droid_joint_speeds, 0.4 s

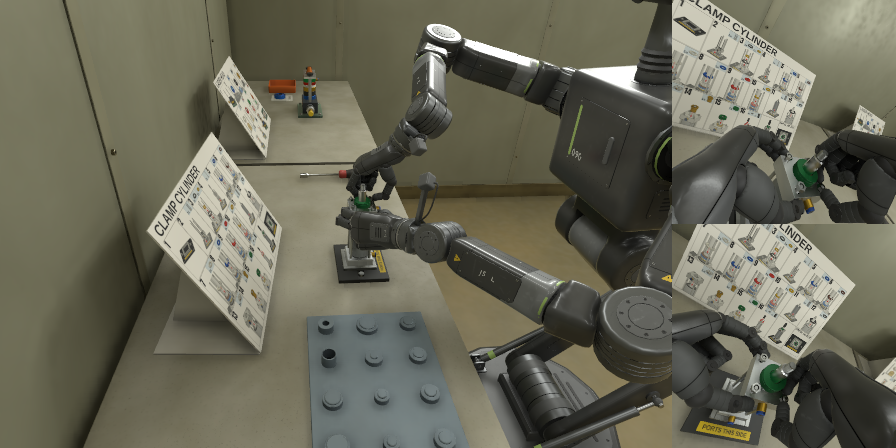R joints 109 22 -109 102 64 -78 99, 523 -57 149, 0 0 -100, 97 -23 0, 1, tips 17 34 106, 19 59 107, 6 43 72, -10 40 64, -21 39 58. L joints 62 40 -74 99 50 -15 95, 543 -9 146, 0 -94 -34, -100 0 0, 52, tips 15 -14 124, 23 -80 125, 8 -80 126, -10 -43 56, -22 -42 51. Torso joints 271. Base. Camera 683 778 614, -9 -85 -53, -100 9 2

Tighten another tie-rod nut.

[-0.03, -0.27, 0.01, -0.25, 0.19, -0.49, 0.67, 1.00, 0.002, 0.026, -0.013, 0.004, -0.021, -0.012, 0.000, -0.001, -0.012, 0.000, 0.000, -0.011, 0.001, 0.001, -0.008, 0.00, 0.00, -0.01, -0.01, 0.00, 0.01, 0.00, 0.62, 0.000, 0.000, 0.000, 0.000, 0.000, 0.000, 0.000, 0.000, 0.000, 0.000, 0.000, 0.000, 0.000, 0.000, 0.000, 0.003, 0.000, 0.000, 0.000]
